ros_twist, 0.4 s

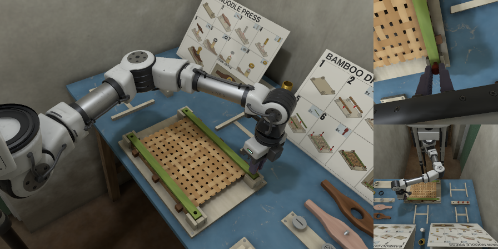R 750 -221 78, 0 0 -100, 100 0 0, 14. Base. Camera 256 -480 739, 46 53 -71, 79 -61 7

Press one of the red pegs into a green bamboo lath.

twist: {linear: {x: 0.000, y: 0.000, z: -0.022}, angular: {x: 0.00, y: 0.00, z: 0.00}}
gripper: {position: 0.000}
cmd_vel: {linear: {x: 0.000, y: 0.000}, angular: {z: 0.000}}
